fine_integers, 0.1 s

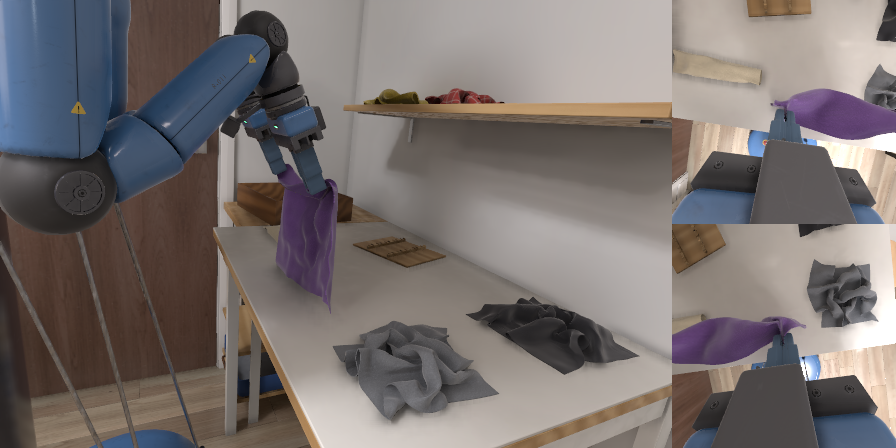R 376 -100 235, 43 0 -90, -1 -100 0, 3. L 376 106 235, 43 -1 -90, 0 -100 1, 3. Base. Camera 132 -685 336, 43 87 -25, 90 -42 8
37596,-10034,23499,30637,-84,6926,319,37592,10606,23531,30561,-21,6989,254,0,0,0

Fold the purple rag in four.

37764,-10037,22100,30873,-107,6128,18,37758,10612,22132,30716,-12,6182,112,-1,0,-2
